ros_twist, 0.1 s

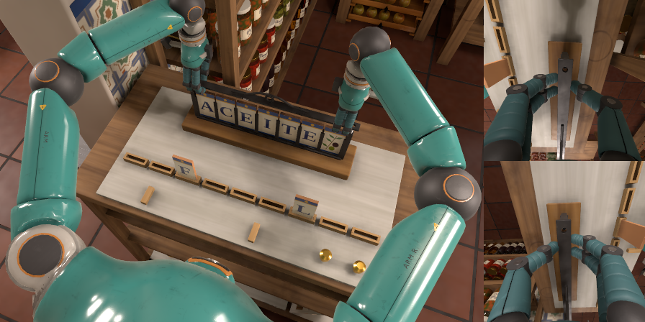R 612 -150 191, 0 1 -100, -100 -2 0, 15, tips 0 -16 145, 12 16 146, -12 16 147. L 609 221 192, 0 0 -100, 100 0 0, 15, tips 0 17 145, 12 -16 146, -12 -16 147. Base. Camera 27 -136 941, 46 20 -86, 36 -93 -2

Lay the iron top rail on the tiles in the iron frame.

right_twist: {linear: {x: 0.001, y: -0.001, z: -0.027}, angular: {x: 0.00, y: 0.00, z: 0.00}}
right_gripper: {position: 0.001}
right_thumb: {thumb_x: 0.000, thumb_y: 0.000, thumb_z: 0.000}
right_index: {index_x: 0.000, index_y: 0.000, index_z: 0.000}
right_middle: {middle_x: 0.000, middle_y: 0.000, middle_z: 0.000}
left_twist: {linear: {x: 0.000, y: -0.001, z: -0.033}, angular: {x: 0.00, y: 0.00, z: 0.00}}
left_gripper: {position: 0.001}
left_thumb: {thumb_x: 0.000, thumb_y: 0.000, thumb_z: 0.000}
left_index: {index_x: 0.000, index_y: 0.000, index_z: 0.000}
left_middle: {middle_x: 0.000, middle_y: 0.000, middle_z: 0.000}
cmd_vel: {linear: {x: 0.000, y: 0.000}, angular: {z: 0.00}}
